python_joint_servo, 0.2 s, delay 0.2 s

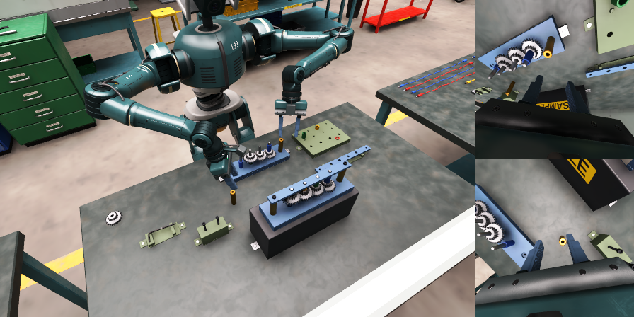R joints 108 44 -117 101 -77 54 -8, 503 -153 117, 17 29 -94, 87 -50 0, 46. L joints 96 50 -97 127 -105 67 43, 423 116 141, 34 -25 -91, 60 80 1, 46. Torso joints 414. Base. Camera 1008 -357 779, -64 28 -72, 46 89 -6
right.servo_j([1.888, 0.766, -2.044, 1.767, -1.340, 0.950, -0.148])
right.gripper.move(0.046)
left.servo_j([1.684, 0.874, -1.696, 2.214, -1.836, 1.175, 0.757])
left.gripper.move(0.046)
torso.move(0.414)
base.move(0.000, 0.000, 0.000)

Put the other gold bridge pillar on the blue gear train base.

right.servo_j([1.885, 0.727, -2.044, 1.728, -1.325, 1.006, -0.214])
right.gripper.move(0.030)
base.move(0.000, 0.000, 0.002)
